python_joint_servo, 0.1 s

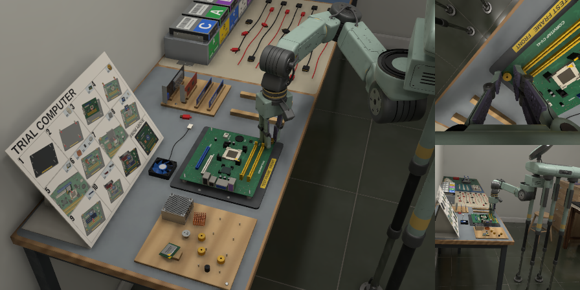R joints 64 93 -77 141 -78 96 -58, 525 33 36, 0 0 -100, 70 71 0, 23. Torso joints 601. Base. Camera 302 1089 936, 26 -71 -65, -94 -33 -1
arm.servo_j([1.121, 1.627, -1.344, 2.454, -1.358, 1.670, -1.010])
arm.gripper.move(0.023)
torso.move(0.601)
base.move(0.000, 0.000, 0.000)

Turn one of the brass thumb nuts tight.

arm.gripper.move(0.000)
